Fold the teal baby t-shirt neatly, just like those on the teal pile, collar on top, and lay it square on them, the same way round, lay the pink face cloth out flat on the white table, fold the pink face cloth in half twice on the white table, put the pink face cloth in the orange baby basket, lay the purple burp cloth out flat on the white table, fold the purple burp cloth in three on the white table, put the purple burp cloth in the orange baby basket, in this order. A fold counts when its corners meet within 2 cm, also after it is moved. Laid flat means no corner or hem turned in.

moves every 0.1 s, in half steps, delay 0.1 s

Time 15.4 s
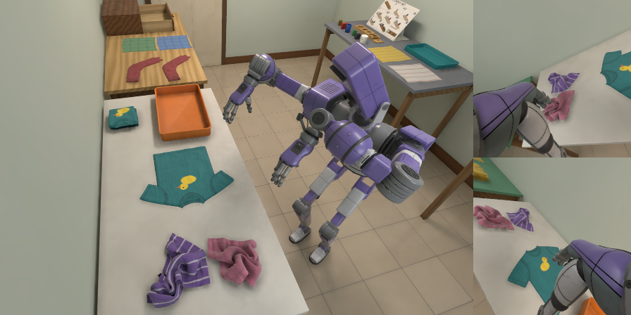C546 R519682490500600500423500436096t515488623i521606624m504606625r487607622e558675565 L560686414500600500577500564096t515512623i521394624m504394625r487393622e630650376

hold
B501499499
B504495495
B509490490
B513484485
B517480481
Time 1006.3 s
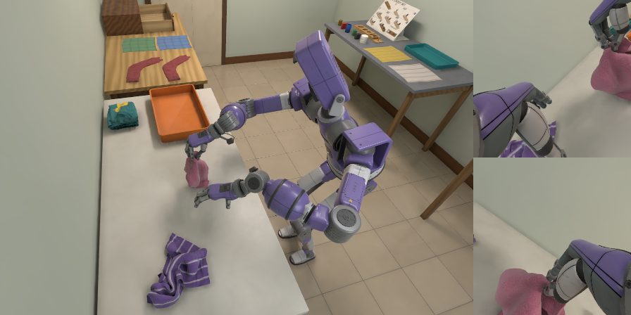C546 R470718459473596492408472473001t516533624i522549625m504549626r487547622e528706536 L495720402474597501596526495096t515512623i521394624m504394626r487393622e596685361

R488534545503500488500
R488536547503500488500
R487536549502500489500e510500535
R488536547502500489500e510500535
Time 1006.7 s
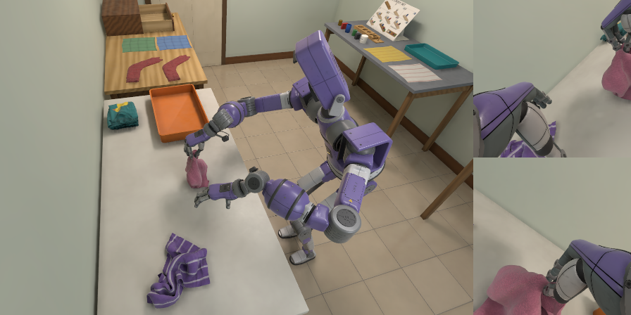C546 R468725469481598494406480472001t515533624i522549625m504549626r487547622e530707542 L495720402474597501596526495096t515512623i521394624m504394626r487393622e596685361

R488534547504500491500
R488534547504500491500
R488532547503500492500
R489532546503500492500
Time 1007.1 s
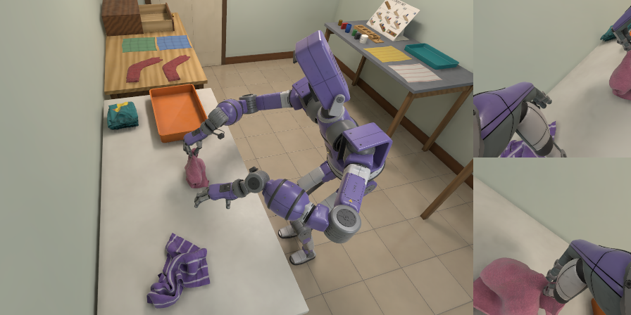C546 R465732479488599496405487472001t515533624i522549625m504549626r487547622e533708549 L495720402474597501596526495096t515512623i521394624m504394626r487393622e596685361

R488532547503500492500
R487532546501500491500
R486534548503500492500
R487532546503500492500
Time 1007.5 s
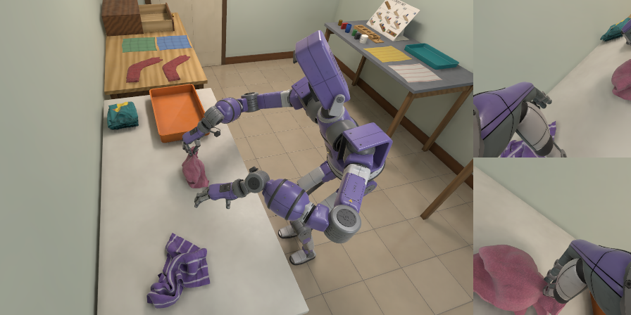C546 R463739489494600498404493472001t515533624i522549625m504549626r487547622e535709554 L495720402474597501596526495096t515512623i521394624m504394626r487393622e596685361

R488530545503500492500
R489524536502500494500
R490518527502500494500
R492512519
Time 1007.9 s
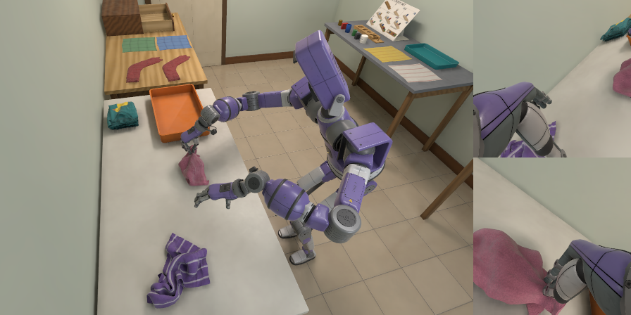C546 R461745497499600500404499471001t516533624i522549625m504549626r487547622e537709558 L495720402474597501596526495096t515512623i521394624m504394626r487393622e596685361

R496506509501502498500
hold
hold
hold
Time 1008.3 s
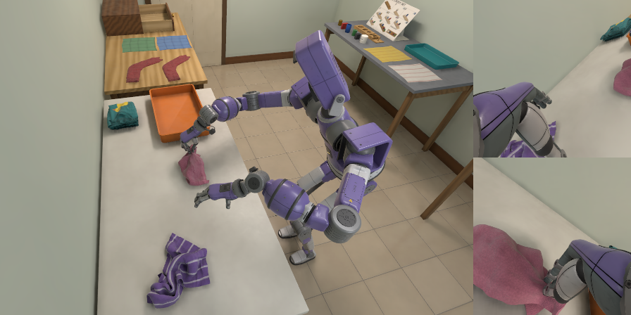C546 R460746499500600500404500472001t515533624i522549625m504549626r487547622e537709558 L495720402474597501596526495096t515512623i521394624m504394626r487393622e596685361

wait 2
R501490498499498502500
R502480497499498504500 L503498499501500503500
R503466492498500506500e497486508 L506496499499502504500
R503456488496500509500 L508496498501502506500
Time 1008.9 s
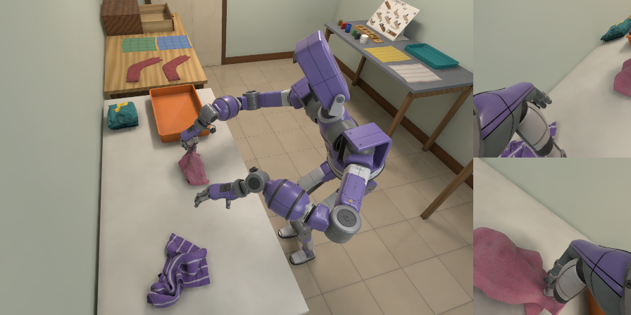C546 R460744499498600500404498471001t515533624i522549625m504549626r487547622e537708558 L495719402473596501596527495096t515512623i521394624m504394626r487393622e596685361

R503444485497500512500 L507496500501502506500
R504440483497500512500 L507496500500504507500
R505436482496500514500 L508494498502504508500
R505436482496500514500 L508496498502504508500
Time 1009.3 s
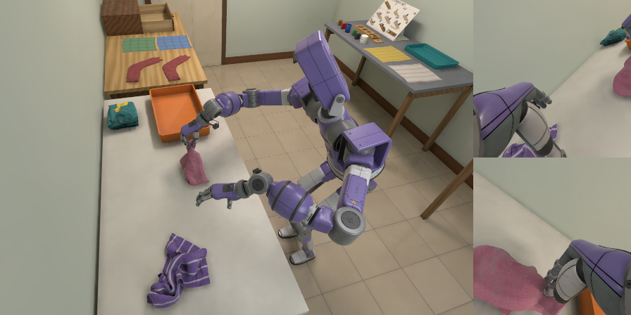C546 R461732495490599497405489472001t516533624i522549625m504549626r487547622e536706560 L497718402468595502595532493096t515512623i521394624m504394626r487393622e599685360

R505438482496500514500 L507496500501504510500
R505438482496498514500 L509496501501504510500
R504436479496498514500 L509496501501504510500
R505438477496500514500 L506496502501506510500
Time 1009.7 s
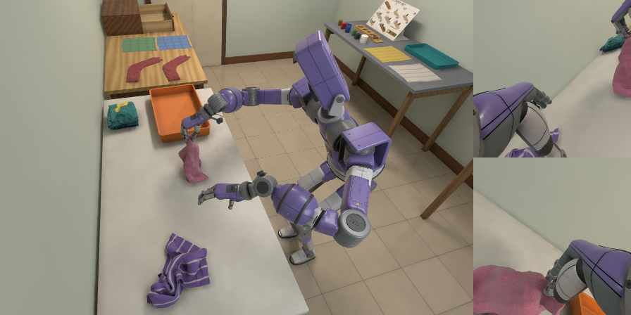C546 R461719491479598494407478472001t516533624i522549625m504549626r487547622e535703559 L498717402462592504592538491096t515512623i521394624m504394626r487393622e603686359

R505440477496500514500e490482493 L504496501501506510500
R505440477495500516500 L504496501502506511500
R505440477496500514500 L507496500502506511500
R505438474496500514500 L507498500502506511500
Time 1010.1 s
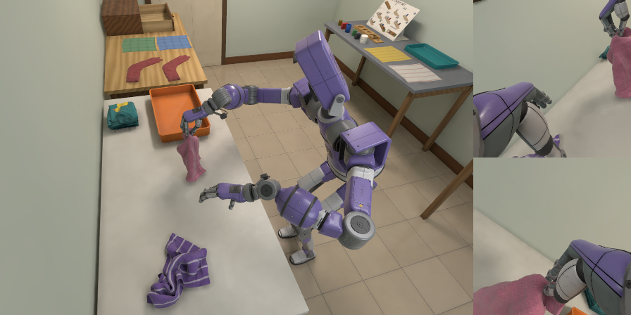C546 R462706486469595491409468473001t516533624i522549625m504549626r487547622e533700558 L499716402455589506588545488096t515512623i521394624m504394626r487393622e606687358

R503438473495500516500 L504496501502506511500
R504440476495500516500 L504496501502506511500
R505440477496500514500 L506496502501506513500
R504440476496500514500 L507496500503506514500
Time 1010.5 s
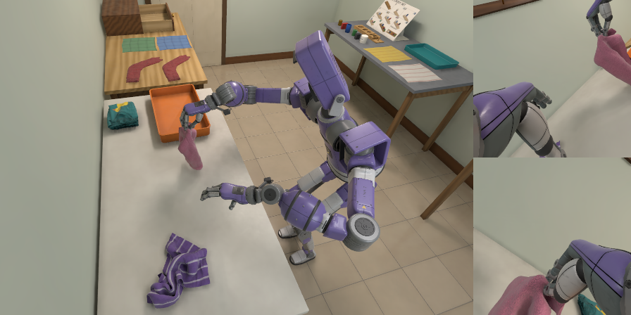C546 R462693481459591488413457474001t516534624i522549625m504549627r487547622e531697554 L500715403448585509584552484096t515512623i521394624m504394626r487393622e610688357

R504438476495500516500 L507498500504506512500
R504440476495500516500e489478483 L506498502502504511500
R503440478496500517500 L505496503502504511500
R503440478496500517500 L505496503502504511500
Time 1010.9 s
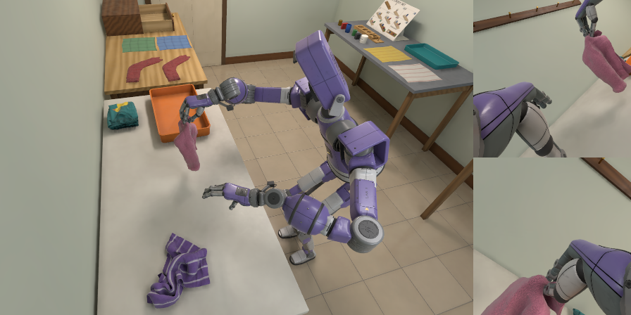C546 R463680476450585485418447476001t516534624i522549625m504550627r487547622e528694550 L501714403441580513578560482096t515512623i521394624m504394626r487393622e614690356

R504440476495500516500 L506496502504504512500
R504438476495500516500 L507496504504504512500
R503444481496500514500 L507496504502504511500
R502452482497500512500 L504496505502504511500
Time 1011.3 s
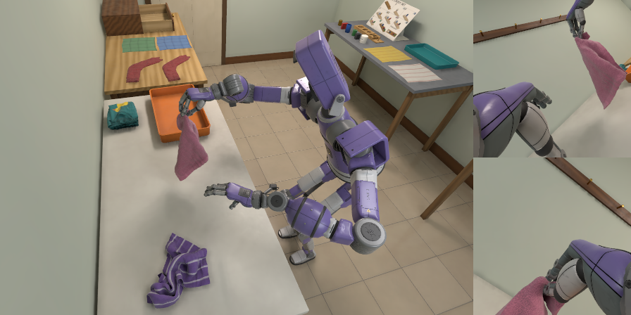C546 R463667471440578482425438477001t516534624i522550625m504550627r487547622e526690545 L502713404435574517572567482096t515512623i521394624m504394626r487393622e617693356

R502464487496500509500 L502498504502504508500
R501476491498500506500 L502500501502502504500
R501488496 L502498501
hold
